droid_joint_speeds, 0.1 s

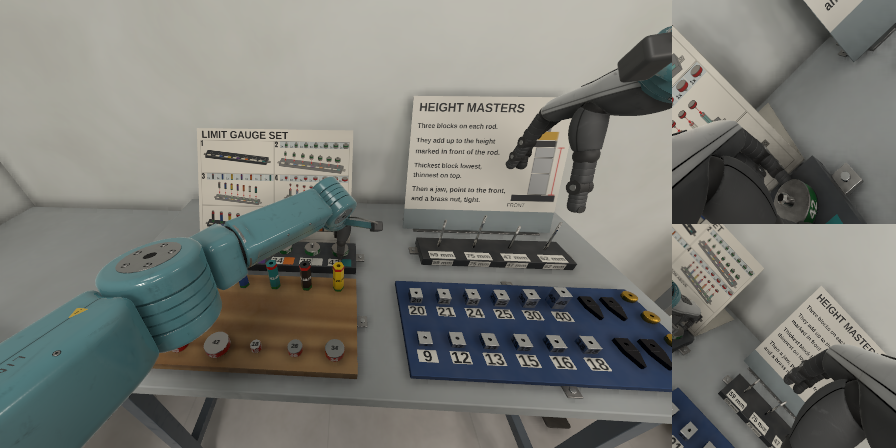R joints 96 55 -41 113 74 -111 46, 480 -291 303, 0 0 -100, 100 0 0, 96, tips 15 -12 123, 21 106 124, 4 106 125. L joints 89 -9 -84 38 50 -60 49, 683 -40 20, 0 0 -100, -100 10 0, 28, tips 15 -16 125, 15 -72 126, 7 -45 63. Torso joints 261. Base. Camera 174 -4 463, 81 -4 -59, -5 -100 0

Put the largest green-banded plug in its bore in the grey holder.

[0.00, 0.00, 0.00, 0.00, 0.00, 0.00, 0.00, 0.00, 0.000, 0.000, 0.000, 0.000, 0.000, 0.000, 0.000, 0.000, 0.000, 0.00, 0.00, 0.00, 0.00, 0.00, 0.00, 0.00, 0.63, 0.000, 0.000, 0.000, 0.000, -0.016, 0.001, 0.000, 0.010, 0.040, 0.000, 0.000, 0.000, 0.00]
